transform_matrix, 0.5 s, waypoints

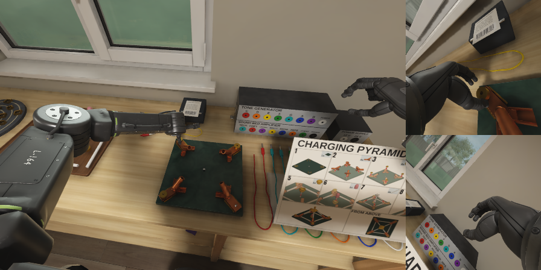R 511 -290 372, 58 27 -76, 69 32 65, 28, tips 13 19 105, 20 59 105, 5 60 105, -8 34 55, -18 33 50. L 624 197 44, 1 0 -100, -87 -50 -1, 45, tips 18 -5 105, 20 -63 105, 6 -63 105, -8 -34 56, -18 -33 50. Base. Head 8 48. Camera 131 9 630, 66 9 -74, 14 -99 0
right matrix: -0.420 0.694 0.584 0.511 0.907 0.319 0.273 -0.290 0.003 0.645 -0.764 0.372; gripper: 0.028; thumb: 0.013 0.019 0.105; index: 0.020 0.059 0.105; middle: 0.005 0.060 0.105; ring: -0.008 0.034 0.055; little: -0.018 0.033 0.050
left matrix: 0.498 -0.867 0.006 0.624 -0.867 -0.498 0.003 0.197 0.001 -0.007 -1.000 0.044; gripper: 0.045; thumb: 0.018 -0.005 0.105; index: 0.020 -0.063 0.105; middle: 0.006 -0.063 0.105; ring: -0.008 -0.034 0.056; little: -0.018 -0.033 0.050
base: 0.000 0.000 0.000
head: 0.139 0.837

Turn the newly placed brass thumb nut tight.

right matrix: -0.420 0.695 0.584 0.511 0.908 0.320 0.272 -0.289 0.002 0.644 -0.765 0.371
left matrix: 0.499 -0.867 0.006 0.645 -0.867 -0.499 0.003 0.194 0.000 -0.007 -1.000 0.044; gripper: 0.032; thumb: 0.010 -0.019 0.104; middle: 0.006 -0.063 0.106; little: -0.018 -0.033 0.049
head: 0.142 0.837
